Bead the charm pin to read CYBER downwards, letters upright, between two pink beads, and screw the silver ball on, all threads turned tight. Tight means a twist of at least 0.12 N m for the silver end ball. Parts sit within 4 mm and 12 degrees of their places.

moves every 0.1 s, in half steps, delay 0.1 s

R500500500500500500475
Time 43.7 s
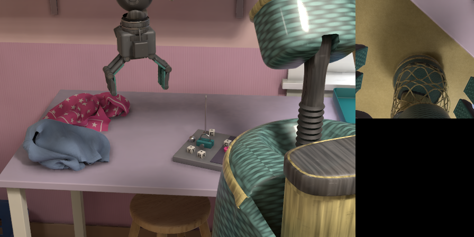C524 R478629584500600500595500531112e595545578

R508506507497504501500
R520514517495510503460
R536526533492518504472
R549536545489526507469e552512529
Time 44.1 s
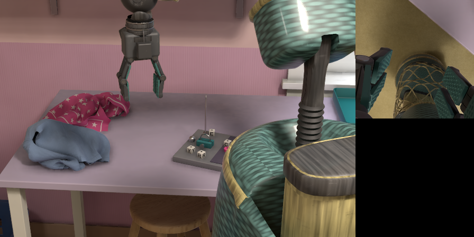C524 R481631587499600497597502526064e597545579

R554542549487532508500e560516534
R555540551485534508480e563518533
R552538548486534506500e560518530
R549538545487534506500e559518525
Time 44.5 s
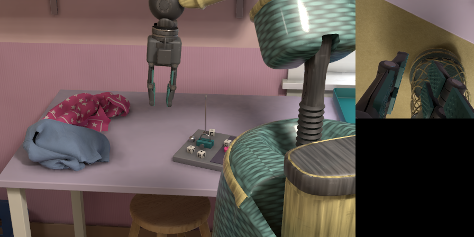C524 R492640598491599488600509501030e609548585

R548536545487532508500
R547536543487532508500
R545536542487534508500
R543534541487534506500
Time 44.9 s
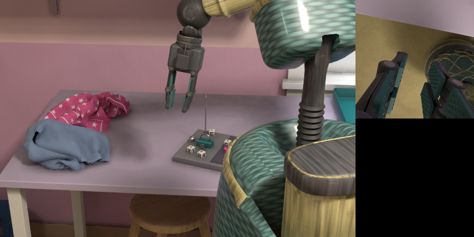C524 R503649607482597482596514475030e622553591

R545534542486532506500e556524520
R545534542485532508500e558528521
R545536544487534508500e556526516
R544534539487534506500
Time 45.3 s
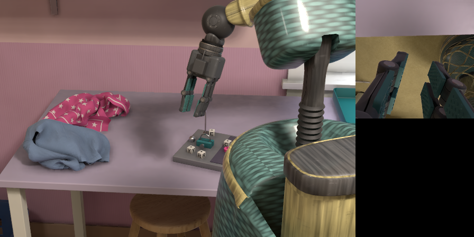C524 R513656617471593477586515450030e634558595

R542534539487532506500
R543536541487532508500
R547538544487534508500
R547538544487534508500e553532511
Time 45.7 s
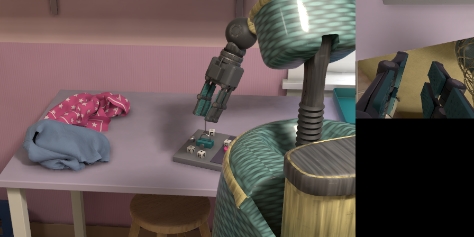C524 R524665627458588477567513427030e648565598

R547538544486534506500e553534511
R549540545486532506500
R549542545487532508500
R550544548487534508500
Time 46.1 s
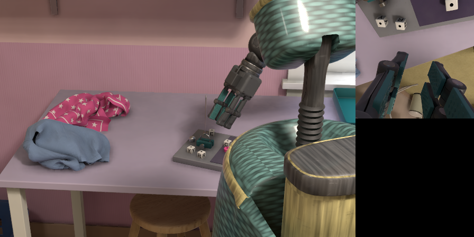C524 R533673636449583478549508413030e657571600

R552546548487534506500
R550548548487530506500e546538508
R540544538492522506500e536538512
R527536528497510501500e522526511
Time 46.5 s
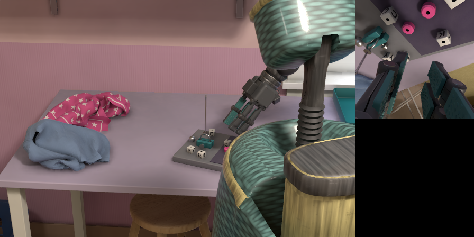C524 R545685647439578484526500403030e670581602

R513520513500504500500e506514506
R503508503e499504502
Re498498499
hold
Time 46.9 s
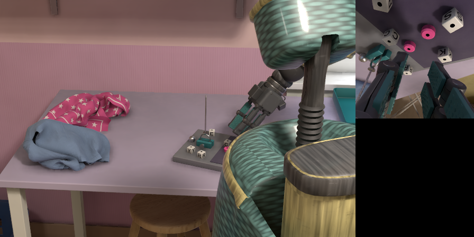C524 R547687649439577485524500403030e671583603

hold
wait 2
R499498497
hold
hold
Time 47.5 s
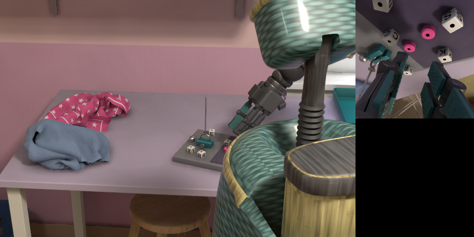C524 R547687648439578485524500403030e671582603

R498500499
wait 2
R501506498
R501512498
R503522499
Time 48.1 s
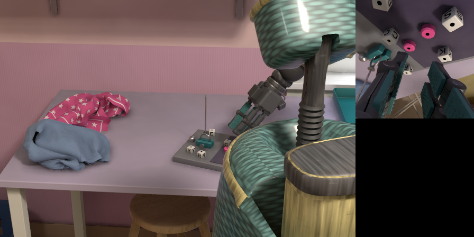C524 R546688648439578485524500403030e670582603

R503530497
R501536496
R499538497e496520518
R498532499e497518516
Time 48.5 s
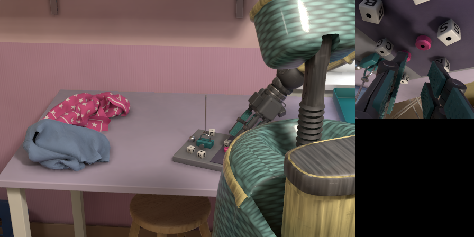C524 R547694648439578485524500403030e670585605

R500522500e497512510
R500510500e498506506
Re499502502
hold
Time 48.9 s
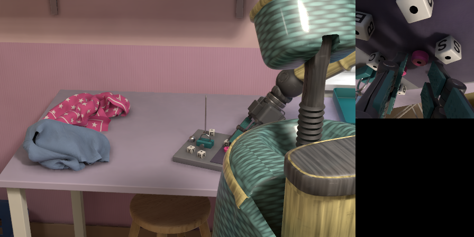C524 R547699648439578485524500403030e670588608

R500500500501500498485
hold
R498498499500500500500
hold
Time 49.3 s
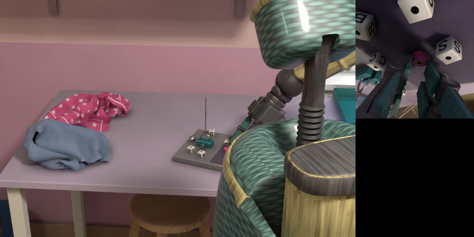C524 R547699648439578485524500403019e669587608

R500500500
R500500500500500500493
R500500500500500500504
hold
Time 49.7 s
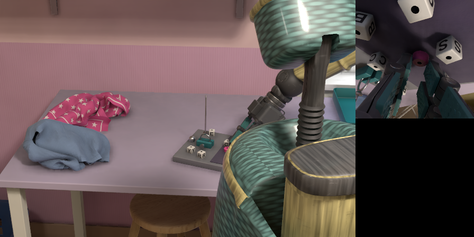C524 R547699648439578485524500403019e669587608

hold
hold
hold
R498478499
R498454499500498500500
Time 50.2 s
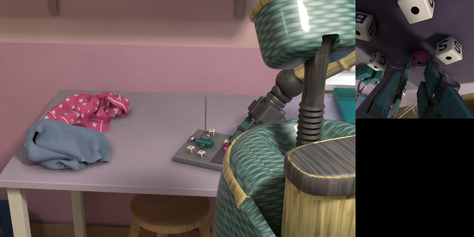C524 R547699648439578485524500403019e669587608

R493426502500492500500e507476477
R485406508500486500500e502478480
R472400514500484500500e486478491
R459402523500482500500e470480503
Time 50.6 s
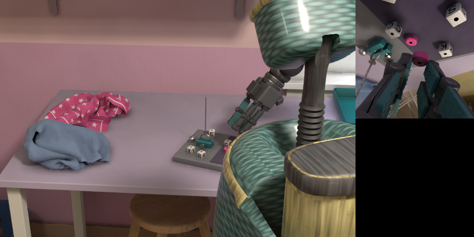C524 R545682649440578481531500405019e670582603

R447410529500482500500e453486514
R440418535498482499500e444490524
R438428537500484500500e436492528
R436440536499486502500
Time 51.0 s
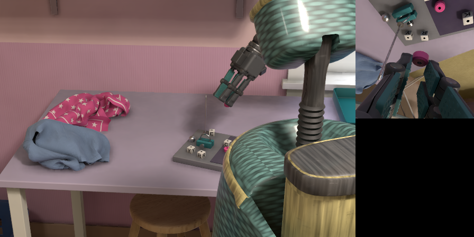C524 R534662656444578473543500410019e661579605

R449458528499492502500
R466476521500496500500
R484488510
hold
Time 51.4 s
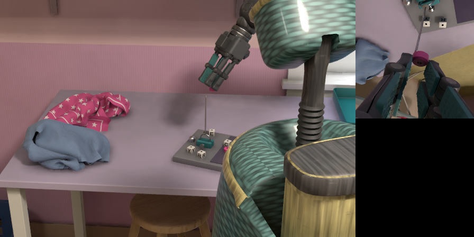C524 R524654662445578469548499413019e649577610

hold
hold
R498500499
hold
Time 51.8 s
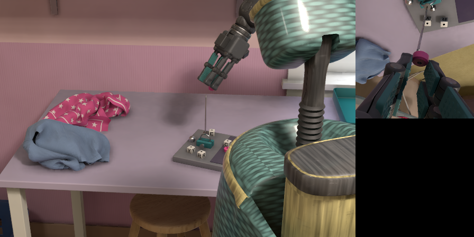C524 R524654662445578470548500412019e649577610

R494502498
R493504496
R489506494
R489504496
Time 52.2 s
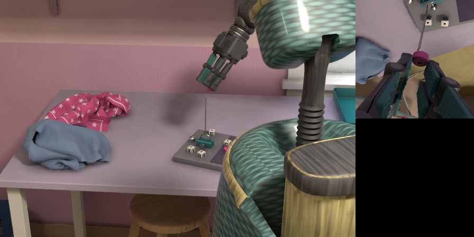C524 R523655661445578469548500412019e648577610

R489504496
R490504497
R491506495
R491506495
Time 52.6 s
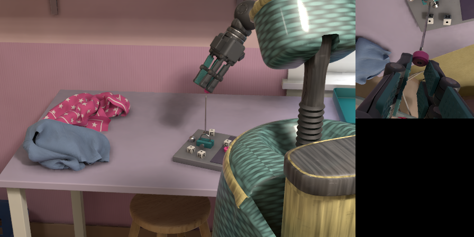C524 R521656660445578470548500412019e646577611

R493506496
R496508499
R500510500
R500512500
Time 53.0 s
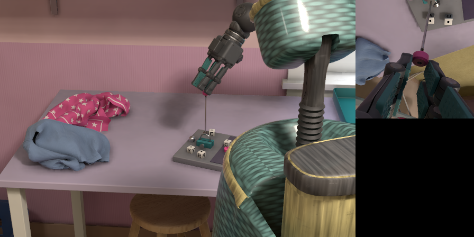C524 R520658660445578470548500412019e645577611

R500510500
hold
hold
R499500497
hold
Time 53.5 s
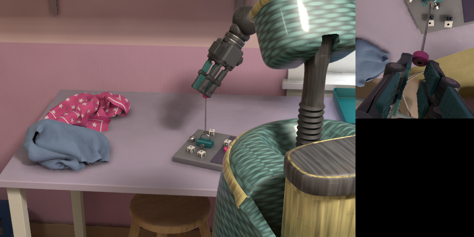C524 R520659660445578470548500412019e645578612

R500500500
hold
hold
R500500500
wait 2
R500520500e505514510
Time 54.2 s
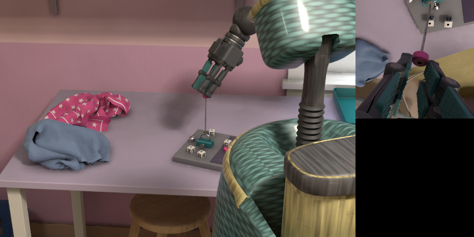C524 R520660660445578470548500412019e645578612

R500544500
R500568500
R500580500
R500586500
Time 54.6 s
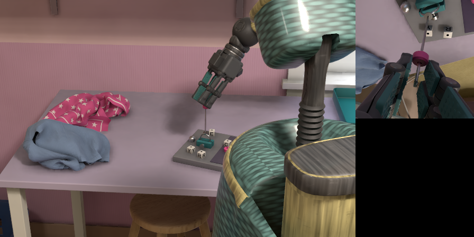C524 R520673660445578469548500412019e645583616

R500584500e497540528
R500566500e499534523
R500542500
R500520500502500501500
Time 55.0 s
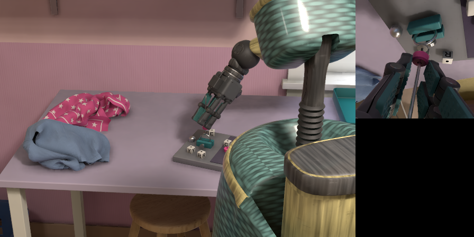C524 R520687660445578469548499412019e644589620

hold
R500500500
hold
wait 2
R500498500500500500511
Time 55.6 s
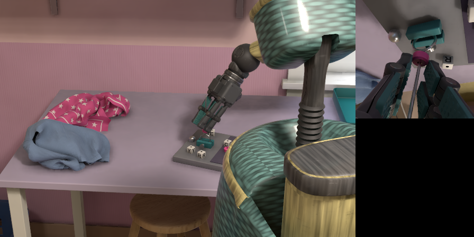C524 R520688660445578470548500412019e644590621

hold
hold
hold
hold
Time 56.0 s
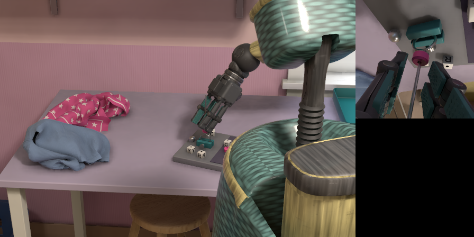C524 R520688660445578470548500412030e644590621

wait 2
R498500499
R499500497
R499500497
hold
R498500499
hold
R500496500
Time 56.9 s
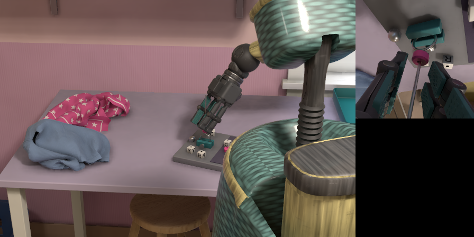C524 R520688660445578470548500412030e644590621

R500482500
R500462500
R499434497504496493500
R501414498511490487500e476436463
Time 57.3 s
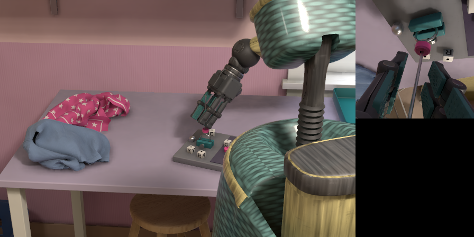C524 R520680660447579470549500413030e643585618

R499402496516488482500e467426454
R499404491518486478500e460424447
R497420478516486478500e458430447
R495442465515488480500e462436450
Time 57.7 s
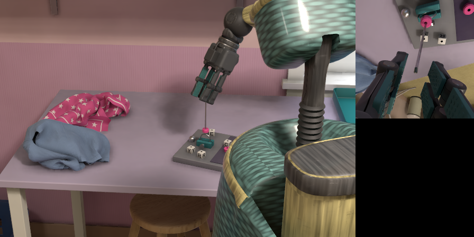C524 R520662659459588475557503418030e638573610

R493484451515488480500e462446456
R493522445515488480500e455456462
R493558451518486478500e442466471
R494578460518486476500e429472479
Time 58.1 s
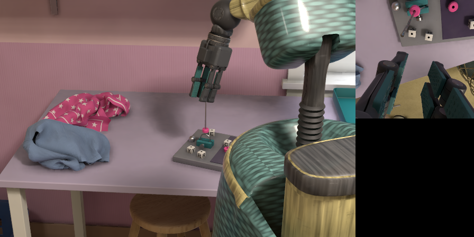C524 R518664647477596484566503425030e625560599

R497592472518486476500e416480486
R499598483518486478500e409488489
R499592491517486480500e411496495
R501580496514488483500e419502497
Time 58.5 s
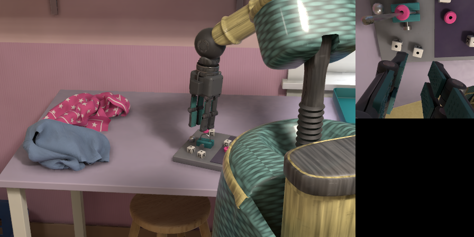C524 R518682643493600494573501431030e611557597

R501560498510494489500e441506500
R500540500e467508504
R500520500
hold
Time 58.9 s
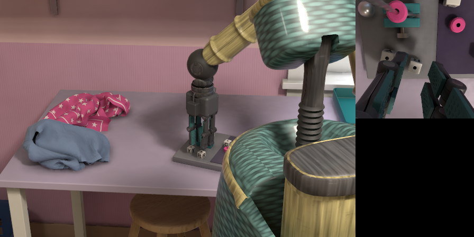C524 R518694643500600500575500434030e599558598

hold
hold
R500506500
R500516500
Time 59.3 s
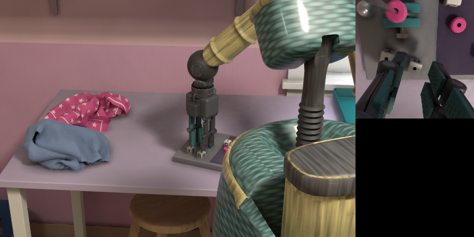C524 R518694643500600500575500434030e598559598

R498524499
R498524499
R500520500
R500514500
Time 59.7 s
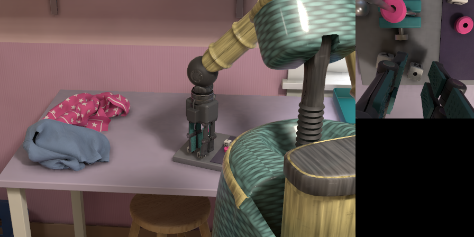C524 R518699643500600500575500434030e595560599

hold
hold
R501500498500500500483
hold
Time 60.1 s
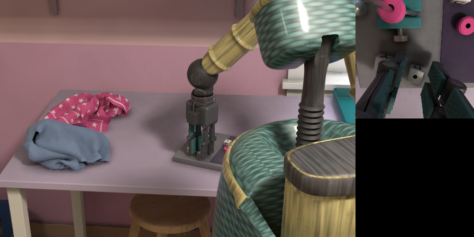C524 R518700643500600500575500434030e595561600

hold
R500500500500500500493
hold
R498500499500500500493
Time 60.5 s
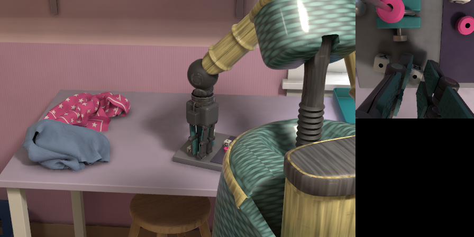C524 R518700643500600500575500434017e595561600

hold
hold
R500500500
R500496500
R500478500e510492495
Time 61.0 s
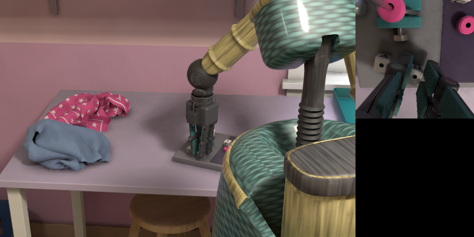C524 R518700643500600500575500434017e595561600

R500454500e521484486
R502424501501492498500e538478481
R501402504501484498500e550476476
R501390511500480500500e554478477
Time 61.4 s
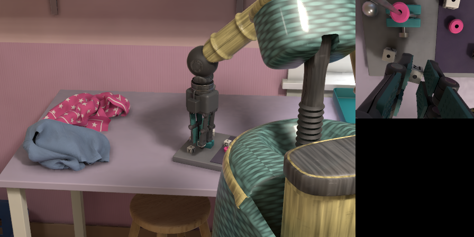C524 R518688643500600500578500437017e600557597

R503390516500480500500e552484481
R506394527498480499500e549490491
R510402541498478499500e542498499
R513424559500480500500e532510512
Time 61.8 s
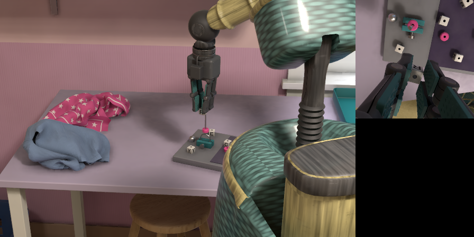C524 R519662649500600500588500452017e613554593

R517450571500484500500
R515478564500488500500
R511498545
R503504522
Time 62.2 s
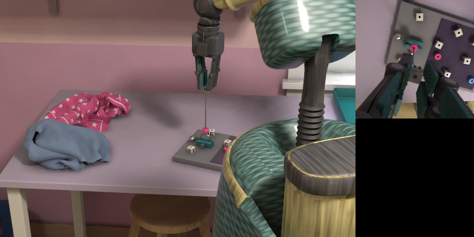C524 R523655661499600499592500460017e616557597

hold
hold
R500500500
hold
R497504497
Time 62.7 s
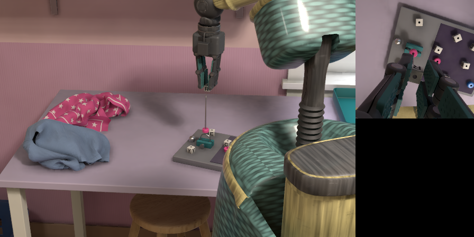C524 R523656663500600500592500460017e616558598

R494506492
R494506492
R494504492
R496506492
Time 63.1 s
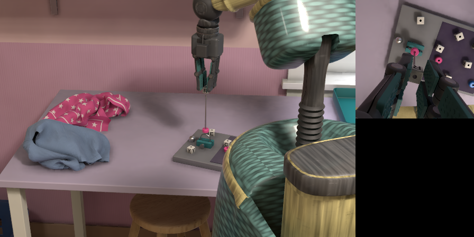C524 R522657662500600500592500460017e615557598

R497510497
R500512500
R500512500
R500510500e502506507
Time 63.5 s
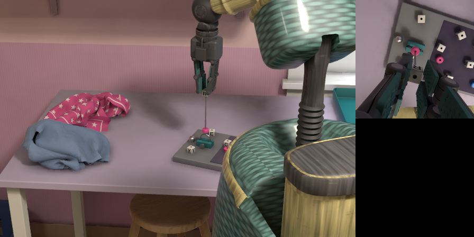C524 R522659661500600500592500460017e614558598

Re504506508
R500502500
hold
hold
R498516499
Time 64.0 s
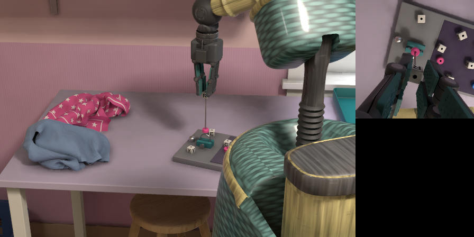C524 R522660661500600500592500460017e615558599

R500538500
R500560500
R500574500e486522525
R500578500e486526529
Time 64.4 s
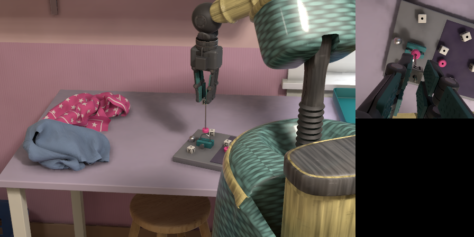C524 R521668661500600500592500460017e613560601

R500574500e486524525
R501558498
R499538497
R500518500
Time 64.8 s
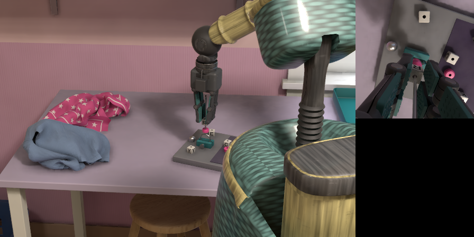C524 R522683661500600500592500460017e610565606

R500504500
hold
hold
R500500500500498500513
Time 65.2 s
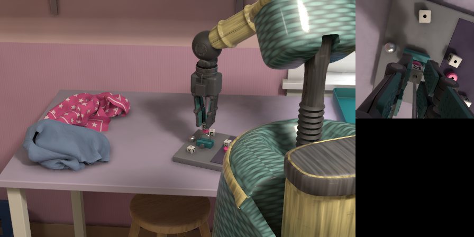C524 R522686661500600500592500460017e609566607

hold
hold
R499498497
hold
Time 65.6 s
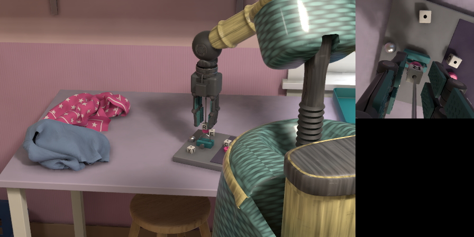C524 R522686661500600500592500461030e609566607

hold
hold
R499484502
R501470504500498500500
R507466519500492500500
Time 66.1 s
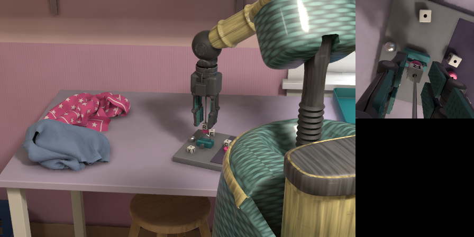C524 R522685661500600500592500461030e609565606

R513476538500484500500e522516518
R519504559499476497500e522536535
R523530571501472498500
R518550561500472500500
